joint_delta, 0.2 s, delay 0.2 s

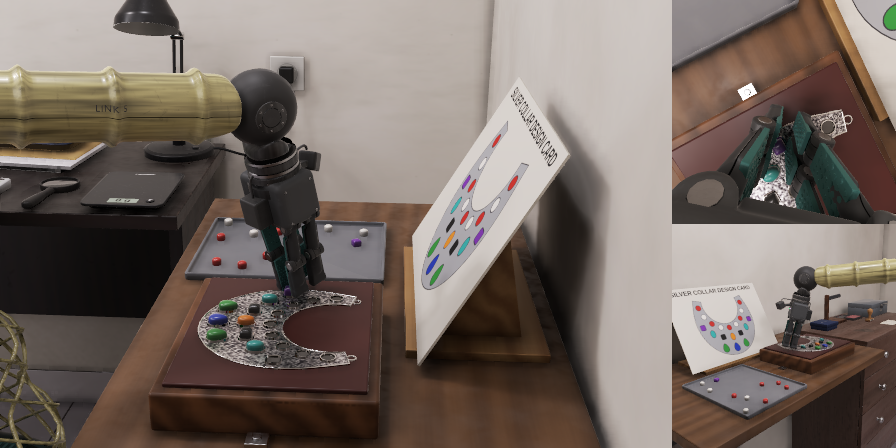R joints 116 49 65 91 -69 -71 -18, 841 -274 920, 14 21 -97, 82 -58 -1, 15. Torso joints 484. Base. Camera 1123 -1292 1380, -21 91 -35, 97 23 1

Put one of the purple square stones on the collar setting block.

R500501500501500501500515 B500500500
